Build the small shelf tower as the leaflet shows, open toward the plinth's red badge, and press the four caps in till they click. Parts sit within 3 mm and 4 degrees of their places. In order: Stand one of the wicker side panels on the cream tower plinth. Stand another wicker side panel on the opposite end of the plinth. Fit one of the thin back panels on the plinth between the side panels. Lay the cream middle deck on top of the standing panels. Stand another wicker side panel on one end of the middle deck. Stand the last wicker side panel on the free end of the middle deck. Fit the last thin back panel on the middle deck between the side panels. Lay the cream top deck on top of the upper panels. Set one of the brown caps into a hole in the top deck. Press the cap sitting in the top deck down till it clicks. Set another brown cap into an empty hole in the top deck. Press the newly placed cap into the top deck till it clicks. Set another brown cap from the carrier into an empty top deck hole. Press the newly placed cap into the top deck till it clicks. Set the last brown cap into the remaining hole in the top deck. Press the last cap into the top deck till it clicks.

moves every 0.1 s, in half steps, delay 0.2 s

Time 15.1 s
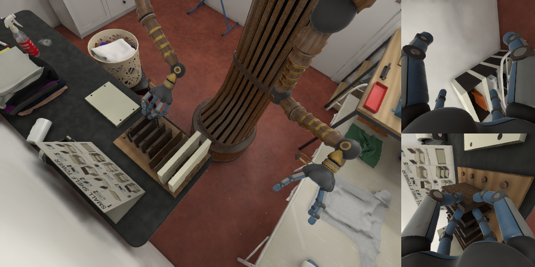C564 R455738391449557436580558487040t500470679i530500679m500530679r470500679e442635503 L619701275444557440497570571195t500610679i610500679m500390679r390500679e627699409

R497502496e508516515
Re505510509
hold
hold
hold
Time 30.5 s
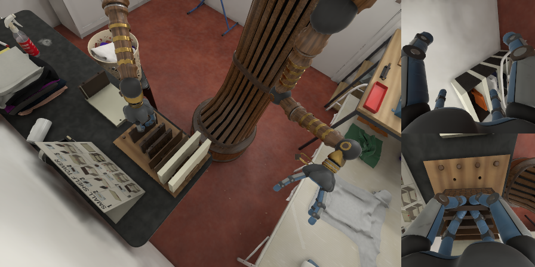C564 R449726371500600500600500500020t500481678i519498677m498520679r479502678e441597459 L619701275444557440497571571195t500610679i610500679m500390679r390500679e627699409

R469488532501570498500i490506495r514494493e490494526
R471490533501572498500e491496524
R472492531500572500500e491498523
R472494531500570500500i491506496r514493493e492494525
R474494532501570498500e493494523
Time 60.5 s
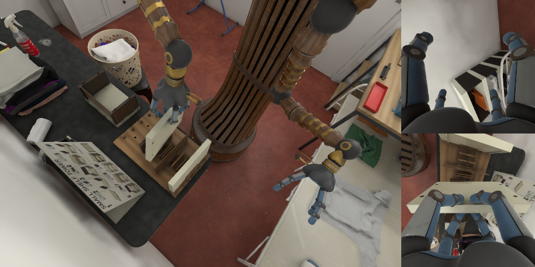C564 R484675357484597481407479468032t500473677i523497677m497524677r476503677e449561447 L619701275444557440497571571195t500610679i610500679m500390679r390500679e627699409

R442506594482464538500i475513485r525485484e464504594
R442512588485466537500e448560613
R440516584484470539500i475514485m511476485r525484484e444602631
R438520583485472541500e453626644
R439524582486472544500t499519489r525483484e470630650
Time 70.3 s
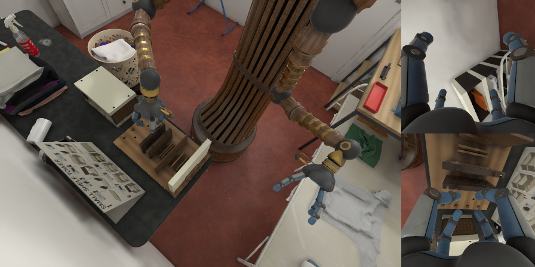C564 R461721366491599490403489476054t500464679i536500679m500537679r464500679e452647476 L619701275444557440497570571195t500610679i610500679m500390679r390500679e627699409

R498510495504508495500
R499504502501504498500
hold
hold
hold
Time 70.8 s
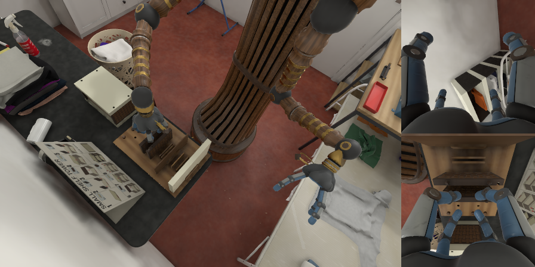C564 R462726360500600500401500490054t500464679i536500679m500537679r464500679e457647464 L619701275444557440497570571195t500610679i610500679m500390679r390500679e627699409

hold
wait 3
R497498505
hold
hold
hold
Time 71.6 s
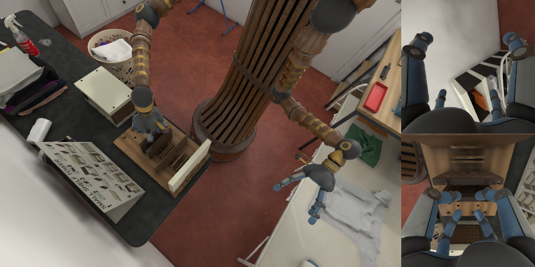C564 R462726360500600500401500490054t500464679i536500679m500537679r464500679e457647464 L619701275444557440497570571195t500610679i610500679m500390679r390500679e627699409

R501514503t500504500i497500500m500496500r503500500
R500528504t500505500i496500500m500495500r505500500
R500530504t500505500i496500500m500495500
R500524504t500501500i499500500m500499500r501500500
R501518503t500505498i492500497m500492497r508500497
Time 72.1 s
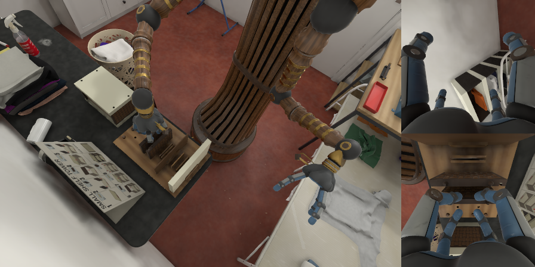C564 R462730360500600500401500490046t500468679i534500679m500533679r467500679e458649464 L619701275444557440497570571195t500610679i610500679m500390679r390500679e627699409

R501514503t500501500i498500500m500498500r502500500
R501510503t500503499i496500499m500495499r504500499
R501506503t500507497i490500496m500490496r510500496
Rt500499501i501500501m500502501r498500501
hold
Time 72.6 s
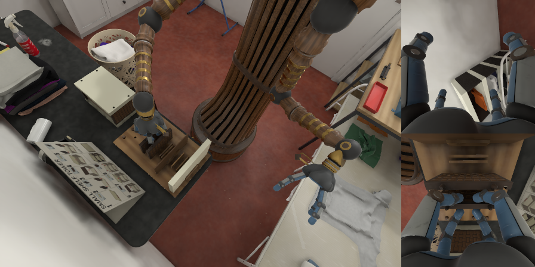C564 R462735360500600500401500490037t500472678i529500677m500528678r472500678e459651464 L619701275444557440497570571195t500610679i610500679m500390679r390500679e627699409

Ri506500503r493500503
Rr497500501
Rt500503500i498500500m500498500r502500500
Rt500506500i495500500m500495500r505500500
hold
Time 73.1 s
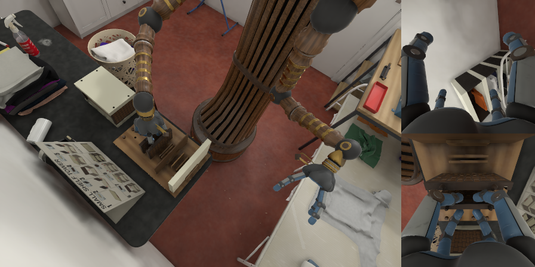C564 R462735360500600500401500490040t500470679i530500679m500530679r470500679e460651464 L619701275444557440497570571195t500610679i610500679m500390679r390500679e627699409

Rt500506500i495500500m500495500r505500500
Rt500506500i495500500m500495500r505500500
Rt500503500i495500500m500495500r505500500
Rt500500499i495500500m500499500r500500499
Rt500504498i497500498m500496498r504500498
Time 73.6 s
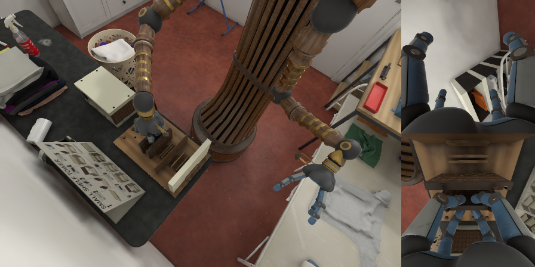C564 R462735360500600500401500490027t500478680i523500679m500524680r476500679e460651464 L619701275444557440497570571195t500610679i610500679m500390679r390500679e627699409

Rt500508496i493501495m500491495r509499495
Rt500512495i488501493m501486493r515499493
Rt500512495i487501493m501484492r516499492
Rr515498492
R499496502t500510495r515497493
R499484502i490502495m503485492
R498468504500496500500i490503495r515496492e488484497
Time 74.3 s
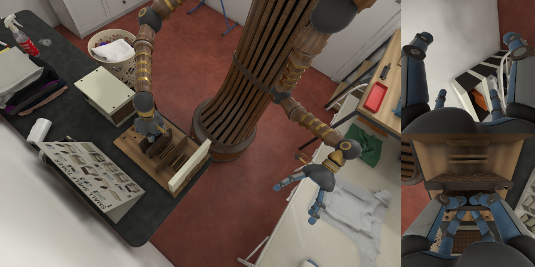C564 R462735360500600500401500490021t500481679i519499677m498522678r478502678e460651464 L619701275444557440497570571195t500610679i610500679m500390679r390500679e627699409

R497444507500486500500e478470500
R492422512500474500500e470460508
R474406525500456500500i490504495r514494493e460450519
R457402539501442498500e453442533
R442408552501434498500e452440544
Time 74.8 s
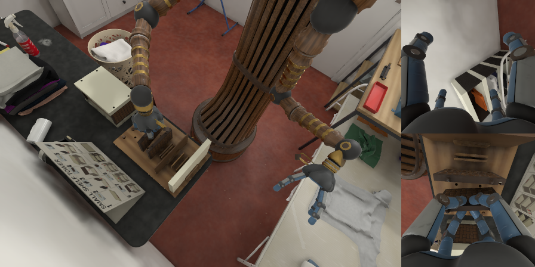C564 R461724361499600500402499480020t500481679i519498677m499521678r478502678e455645466 L619701275444557440497570571195t500610679i610500679m500390679r390500679e627699409

R433420561503432499500e454442554
R427432569503430499500i490505495r515493492e458444560
R422440571501430498500e463446562
R418448574501430498500e469448565
R416456577503428499500i491506496m503486493e475452566
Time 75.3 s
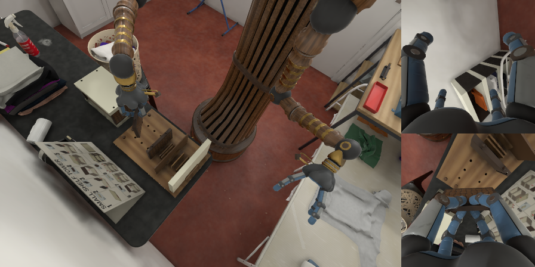C564 R445701375499600500432499427021t500481679i519498677m499521678r478502678e442630480 L619701275444557440497570571195t500610679i610500679m500390679r390500679e627699409

R414462578503428499500e480456564
R412466578500430500500t499510494i491506495r514492492e484460561
R412472578500430500500e488462558
R415478577502430501500e492466554
R415482575502432501500e495472547
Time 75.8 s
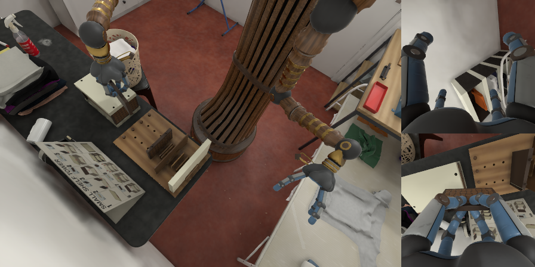C564 R421690396500600500494500400021t500481679i519499677m498521678r478502678e436617500 L619701276444557440497571571195t500610679i610500679m500390679r390500679e627699409

R417486576502432501500t499510495i491507496m505486493r514492493e497474543
R421490573502432501500e499476539
R422494571500432500500e500480533
R422498569500432500500t499510495i491508495r515491493e500484527
R425502568502432501500e501490521
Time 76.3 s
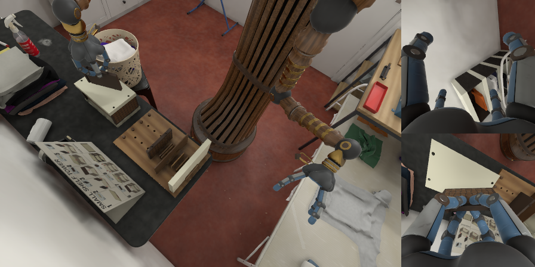C564 R398686417500600500556500417021t500481679i519499678m498521678r478502678e435610514 L619701276444557440497571571195t500610679i610500679m500390679r390500679e627699409

R430506564501432503500e501494516
R433510561499432502500t499510494e500490513
R441514554499436502500t499511494r515491491
R453516542501442503500t499510494
R472516526501452503500t499510494m506486492
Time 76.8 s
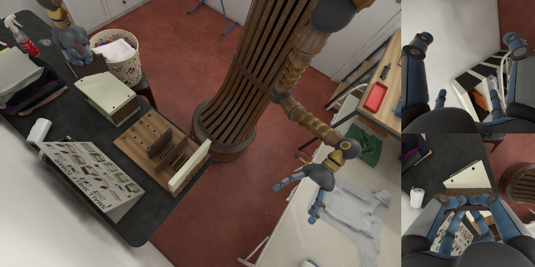C564 R377688435501600500595499469021t500481679i519499677m498521678r478501679e435606521 L619701276444557440497571571195t500610679i610500679m500390679r390500679e627699409

R486514515500464500500t499510494r515491492
R495514506500478500500t499510495
R502516501t499510495m506486493
R504514500t498510495
R503508499t498511495
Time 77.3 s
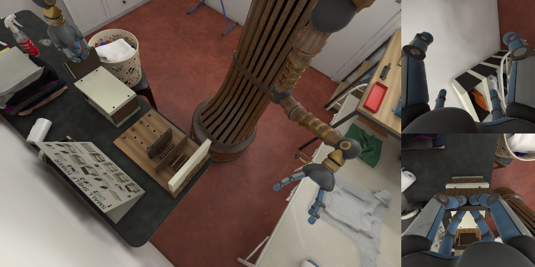C564 R368693442501600500600499509021t500481678i519499677m498521678r478501678e435608521 L619701276444557440497571571195t500610679i610500679m500390679r390500679e627699409

R503502499499500502500t498511494
Rt498510494
Rt498510494
Rt498510494m507486492
Rt498510495
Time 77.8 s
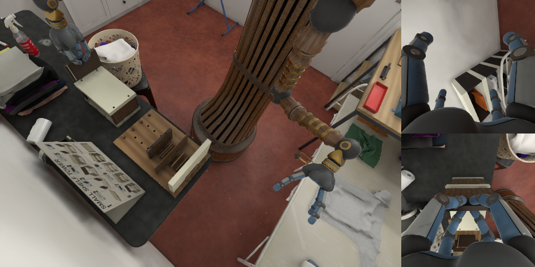C564 R368695442500600500600500510021t500481679i519499677m498521678r478501678e436610521 L619701276444557440497571571195t500610679i610500679m500390679r390500679e627699409

Rt498510495
Rt498510495
Rt498511495
Rt498511495
Rt498511494
Rt498510494
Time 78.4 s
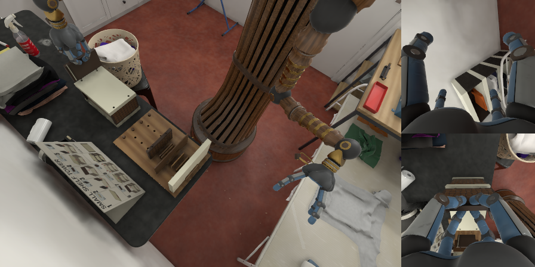C564 R369695442500600500600500510021t500481679i519499677m499521678r478501678e436610521 L619701276444557440497571571195t500610679i610500679m500390679r390500679e627699409

R505496498t498510494
Rt498510494
Rt498510494
Rt498510495m508486493
Rt498510495
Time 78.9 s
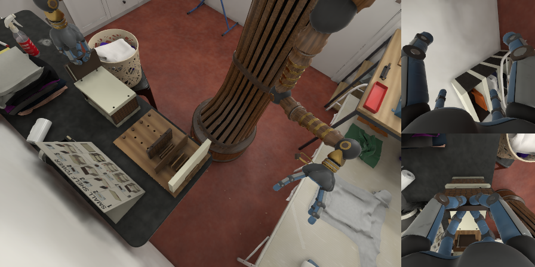C564 R369695442500600500600500510021t500481678i519499677m499521678r478501678e436610521 L619701276444557440497571571195t500610679i610500679m500390679r390500679e627699409

R502498501t498510495
R500502500t498511494
R499508497499502497500t498511494
R501510498t498510495m508486492
R502510501t498510495e501502494
R502508501499500502500t498510495e501500498
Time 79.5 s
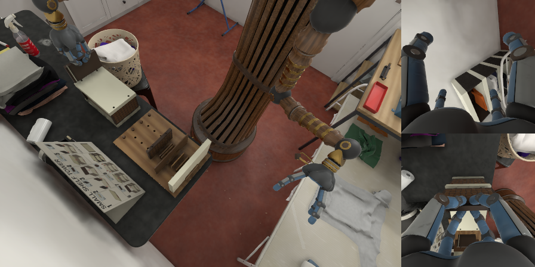C564 R368696442501600500600499509021t500481678i519499678m499521678r478501678e436610520 L619701276444557440497571571195t500610679i610500679m500390679r390500679e627699409

R504508502t498511494
R504506502t498511494
R502502501t498511494
R502500501t498510494
Rt498510494
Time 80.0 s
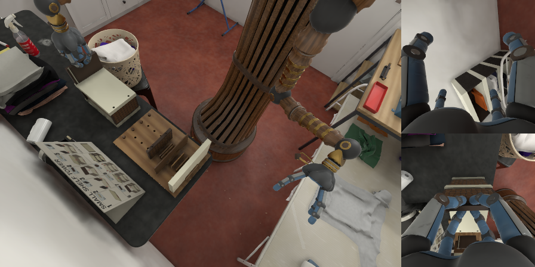C564 R368700442501600499600499509021t500481679i519499678m499521678r478501678e436611520 L619701276444557440497571571195t500610679i610500679m500390679r390500679e627699409

Rt498510495
Rt498511495
Rt498511495
Rt498511494
Rt498511494
Rt498511494
Rt499507496i494504497m504490495r510496495
Rt500502499i498502499m502497499r503498499
Rt500499500i501500500m500501500r499500500
Rt500499500i502501500m501502500r499500500
Rt500498500i502501500m501502500r498499500
Rt500498500i503501500m501503500r498499500
Rt500492500i507501501m501507500r494499500
R503498499t500490500i509502501m502508500r491498500
Rt500494500i507501501m501505501r494499500
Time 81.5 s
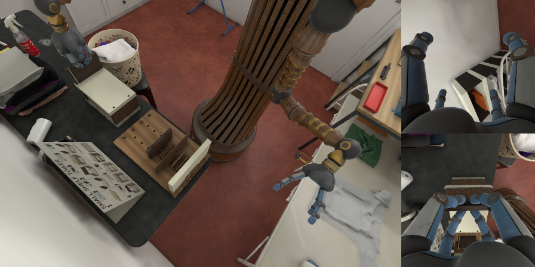C564 R368700442501600499600499509027t500478679i521498678m498524678r476502679e436612520 L619701276444557440497571571195t500610679i610500679m500390679r390500679e627699409

Rr498499500
R502492501r501500500
R502468501
R510448498497500501500
R538454485489500508500e504486542
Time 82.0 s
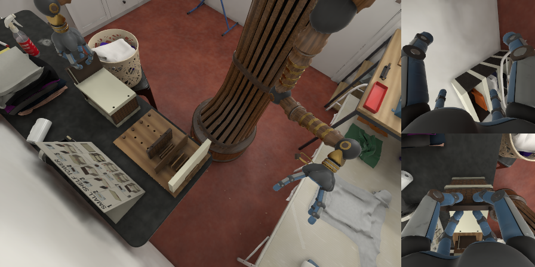C564 R368700442501600499600499509042t500469679i530499679m500531679r469500679e436611520 L619701276444557440497571571195t500610679i610500679m500390679r390500679e627699409

R570470469482500514500e515500567
R594488456481500516500
R608506450481500516500
R614518444480498515500
R612522443481498513500e522544528
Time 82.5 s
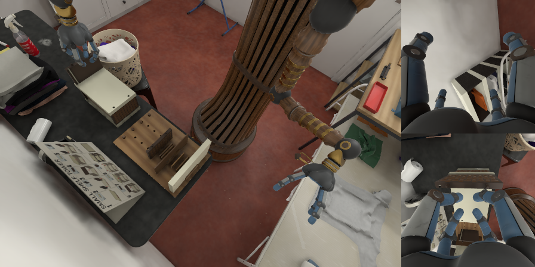C564 R378690436493599490599508508042t500469679i530499679m500530679r470500679e438610533 L619701276444557440497571571195t500610679i610500679m500390679r390500679e627699409

R611526444483500512500
R610528446483500512500
R611530444483498512500
R610532446483498512500
R607536447483500512500
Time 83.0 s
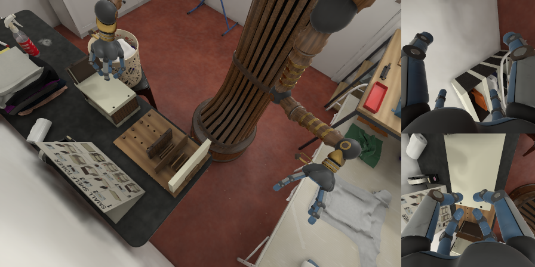C564 R408696420479594474597523506042t500470679i530499679m500530679r470500679e445623540 L619701276444557440497571571195t500610679i610500679m500390679r390500679e627699409

R607538447485500513500
R606540445485498513500
R606542445485498513500
R605544448485500513500
R603546447483500512500
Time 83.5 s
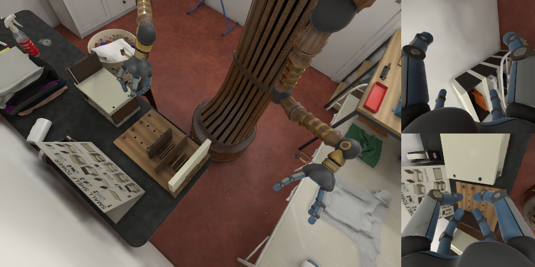C564 R440707403467585459593537502041t500470679i530499679m500530679r470500679e452642535 L619701276444557440497571571195t500610679i610500679m500390679r390500679e627699409

R604548445483500512500e557586456
R601550446485500513500e562584454
R597554446484500515500
R592556447481500516500
R581552452482500514500
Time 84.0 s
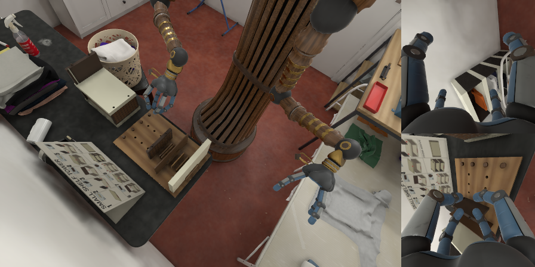C564 R467720387458574448588547496041t500470679i530499679m500530679r470500679e466665523 L619701276444557440497570571195t500610679i610500679m500390679r390500679e627699409

R564546460485500513500
R542538469489498510500
R521528479492498507500e529522485
R505516489493500505500
R499506497
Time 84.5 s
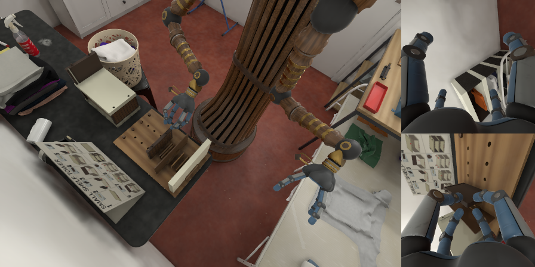C564 R487732374450561438582556489041t500470679i530499679m500530679r470500679e480679512 L619701275444557440497570571195t500610679i610500679m500390679r390500679e627699409

R497502501
hold
hold
hold
hold
hold
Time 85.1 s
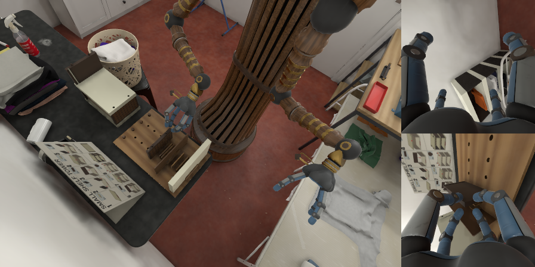C564 R487735371449558437581558487041t500470679i530499679m500530679r470500679e483681511 L619701275444557440497570571195t500610679i610500679m500390679r390500679e627699409

hold
R498500504
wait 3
R493506492
R485514484
R486516482
R489514486497498501500
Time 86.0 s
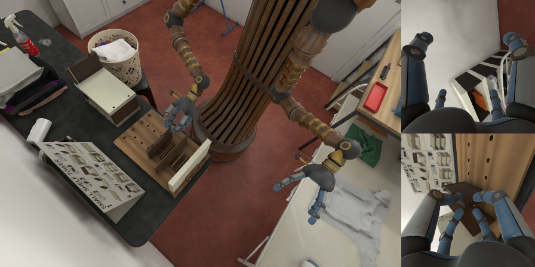C564 R486735371449558436581558487041t500470679i530499679m500530679r470500679e483681511 L619701275444557440497570571195t500610679i610500679m500390679r390500679e627699409

R492510489
R493506492
R495504496
R496504498
hold
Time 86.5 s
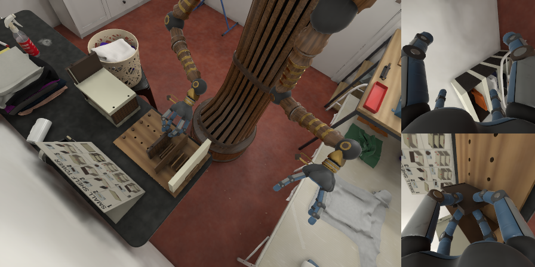C564 R483739366449557436580558487041t500470679i530499679m500530679r470500679e484682508 L619701275444557440497570571195t500610679i610500679m500390679r390500679e627699409

hold
hold
Rt500506499i495501500m500494499r504500500
hold
Rt500505500i495500500m500494500r505500500
Rt500504500i495500500m500495500r505500500
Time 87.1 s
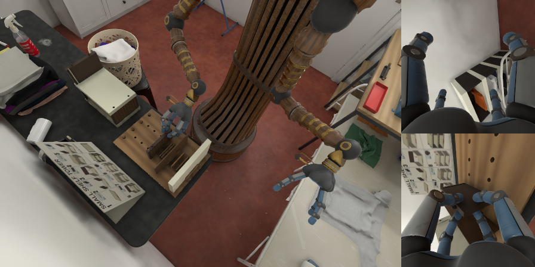C564 R483740366449557436580558487036t500473679i528500679m500528679r471500679e484682508 L619701275444557440497570571195t500610679i610500679m500390679r390500679e627699409

Rt500504500i495500500m500495500r505500500
Rt500505500i495500500m500499500r505500500
Rt500501500i498500499m501498499r501500499
Rt500506497i491500495m501489495r510499495
Rt500511493i483500490m501480489r518499490
Rt500515491i478501487m501475486r523499487
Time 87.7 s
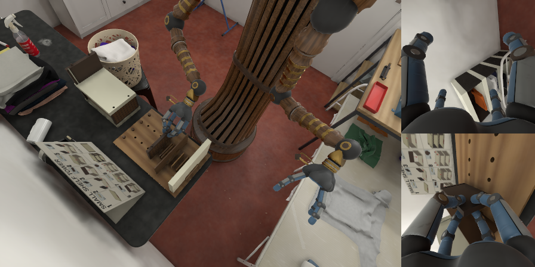C564 R483740366449557436580558487026t500478680i522500680m499524680r476501680e484682508 L619701275444557440497570571195t500610679i610500679m500390679r390500679e627699409

Rm502478487
Ri482504490r519496489
R501490503i483505490m504480488
R501478503r519494489
R494462508
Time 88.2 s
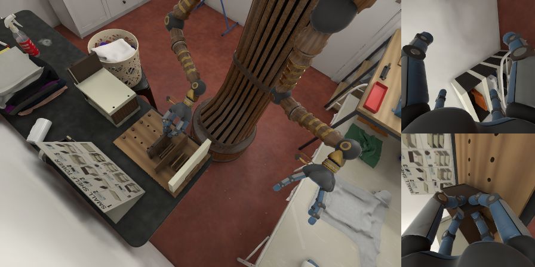C564 R483740366449557436580558487020t500480677i518498677m497519678r480503677e484682508 L619701275444557440497570571195t500610679i610500679m500390679r390500679e627699409

R484444519
R466434535i483506490m505480488r519493489e466474535
R444432553e456462554
R431434565e450448567
R427436569i484507491m506480489r519492489e450440572
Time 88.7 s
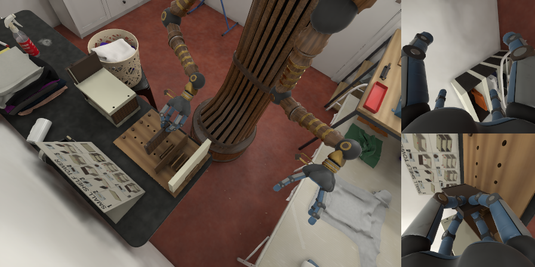C564 R479729370449557436581558487019t500480677i518498677m497519677r480503677e478678512 L619701275444557440497570571195t500610679i610500679m500390679r390500679e627699409

R427440569e456438574
R424442570e460434574
R424444570i484508491r519491489e466430577
R423446572e472428577
R423448572t499514492i484509490m507480488r519490488
